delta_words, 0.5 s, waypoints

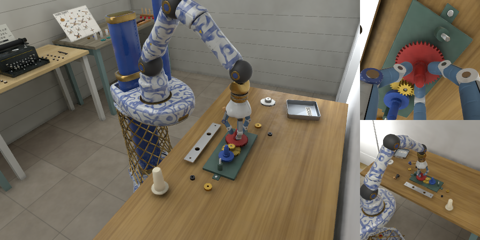R 168 603 763, 0 100 0, 86 0 -51, 28, tips 0 -21 147, 19 11 146, -19 11 146. Base. Camera 1504, -5 57 82, 100 8 0

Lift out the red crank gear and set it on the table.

R down 5 tipaway 0 close 12t500507499i495497499m506497499 B500500500
